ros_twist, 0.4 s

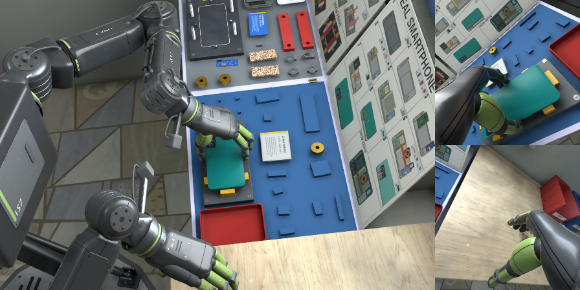R 491 -155 175, 0 0 -100, 100 0 0, 96, tips 15 -12 123, 21 106 124, 4 106 125, -13 107 122, -28 104 102. L 450 203 35, 0 0 -100, -96 -27 0, 72, tips 15 -5 125, 23 -91 126, 6 -91 125, -10 -42 57, -21 -40 52. Base. Camera 740 -680 1264, -20 58 -79, 97 20 -9

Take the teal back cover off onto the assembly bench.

right_twist: {linear: {x: 0.000, y: 0.000, z: 0.000}, angular: {x: 0.00, y: 0.00, z: 0.00}}
right_gripper: {position: 0.096}
right_thumb: {thumb_x: 0.000, thumb_y: 0.000, thumb_z: 0.000}
right_index: {index_x: 0.000, index_y: 0.000, index_z: 0.000}
right_middle: {middle_x: 0.000, middle_y: 0.000, middle_z: 0.000}
right_ring: {ring_x: 0.000, ring_y: 0.000, ring_z: 0.000}
right_little: {little_x: 0.000, little_y: 0.000, little_z: 0.000}
left_twist: {linear: {x: 0.000, y: 0.000, z: 0.010}, angular: {x: 0.00, y: 0.00, z: 0.00}}
left_gripper: {position: 0.057}
left_thumb: {thumb_x: 0.000, thumb_y: 0.000, thumb_z: 0.000}
left_index: {index_x: 0.000, index_y: 0.000, index_z: 0.000}
left_middle: {middle_x: 0.000, middle_y: 0.000, middle_z: 0.000}
left_ring: {ring_x: 0.001, ring_y: -0.004, ring_z: -0.001}
left_little: {little_x: -0.001, little_y: -0.002, little_z: -0.002}
cmd_vel: {linear: {x: 0.000, y: 0.000}, angular: {z: 0.000}}
